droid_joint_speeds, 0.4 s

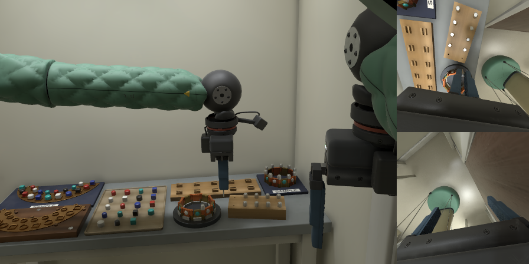R joints -26 26 15 141 33 -115 12, 354 -413 1018, 0 0 -100, 0 -100 0, 110. L joints 56 10 -86 83 -124 84 -7, 694 -174 909, 1 0 -100, -99 -17 -1, 8. Torso joints 944. Base. Camera -13 -324 1256, 92 26 -30, 26 -96 -6

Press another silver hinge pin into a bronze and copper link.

[0.00, 0.00, 0.01, -0.01, 0.01, 0.01, -0.01, 0.00, -0.04, 0.11, 0.01, 0.14, -0.03, 0.02, 0.19, 1.00, 0.000, 0.000, 0.000, 0.000]
